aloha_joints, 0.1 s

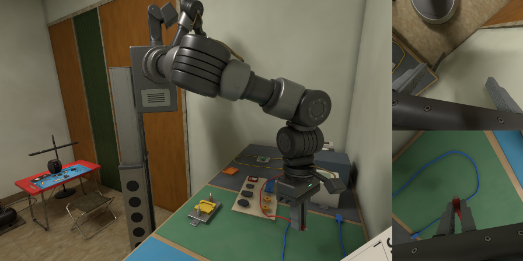R joints 72 76 -94 84 -66 -6 158, 412 -629 940, 4 -6 -100, -87 -49 -1, 12. L joints 156 -13 139 138 29 28 159, 351 354 1241, 0 0 -100, 0 100 0, 110. Torso joints 866. Base. Camera 139 -1019 1284, 8 97 -23, 99 -9 -4
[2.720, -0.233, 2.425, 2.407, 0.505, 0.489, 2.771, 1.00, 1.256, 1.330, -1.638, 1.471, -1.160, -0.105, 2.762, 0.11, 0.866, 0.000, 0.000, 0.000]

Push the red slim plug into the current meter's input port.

[2.720, -0.232, 2.425, 2.405, 0.505, 0.489, 2.772, 1.00, 1.327, 1.360, -1.591, 1.735, -1.287, -0.157, 2.699, 0.00, 0.866, 0.000, 0.000, 0.000]
